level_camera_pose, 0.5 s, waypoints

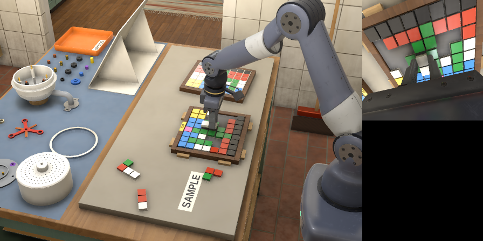R 108 963 1255, 0 100 0, -27 0 -96, 25. Base. Camera 1035, 0 61 80, 100 0 0
R527741564500600500473500404025 B500500500

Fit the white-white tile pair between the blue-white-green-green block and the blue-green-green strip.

R527741564501600500473500404021
